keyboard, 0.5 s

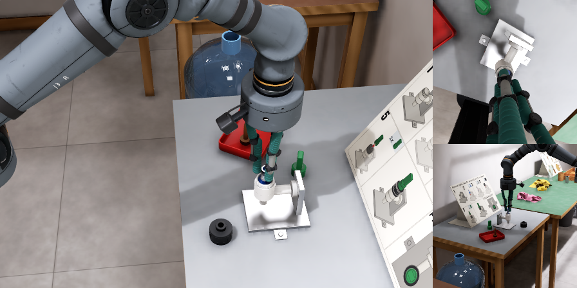R 85 811 721, 0 100 0, 97 0 -25, 16. Camera 936, 0 72 69, 100 1 0

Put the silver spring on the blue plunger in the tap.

> f12 x3
